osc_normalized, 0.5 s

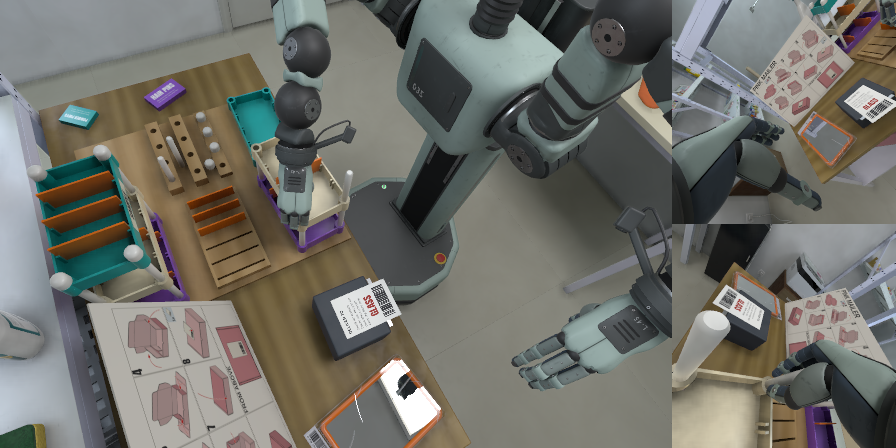R 474 76 967, -1 0 -100, 58 81 -1, 8, tips 11 27 104, 17 49 106, 3 46 105, -10 42 102. L 339 447 1119, 0 0 -100, -100 0 0, 81, tips 13 10 103, 18 -89 104, 3 -89 105, -11 -90 102. Base. Camera 631 345 1576, -30 -33 -90, -84 54 8

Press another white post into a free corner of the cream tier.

[-0.002, -0.004, -0.032, 0.000, 0.000, 0.000, 0.38, 0.009, -0.063, -0.004, 0.000, 0.062, 0.000, 0.000, 0.074, -0.002, 0.000, 0.073, 0.000, -0.001, 0.003, -0.001, 0.000, 0.000, 0.000, -1.00, 0.000, 0.000, 0.000, 0.000, 0.000, 0.000, 0.000, 0.000, 0.000, 0.000, 0.000, 0.000, 0.000, 0.000, 0.000]
